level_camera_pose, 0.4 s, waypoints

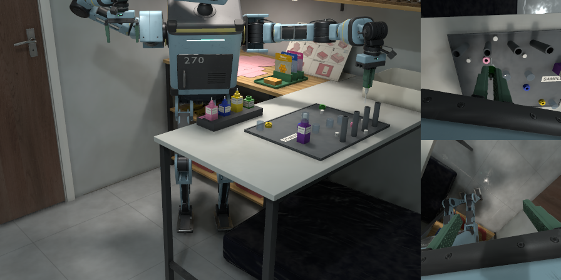R -373 398 2008, 0 100 0, -100 0 -7, 110. L 623 528 1788, 0 100 0, -89 0 -46, 11. Base. Camera 736, 0 40 92, 100 0 0
R407599752500600500400500493110 L656632697500600500411500454011 B500500500

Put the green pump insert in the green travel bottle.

L617624701500600500411500454008
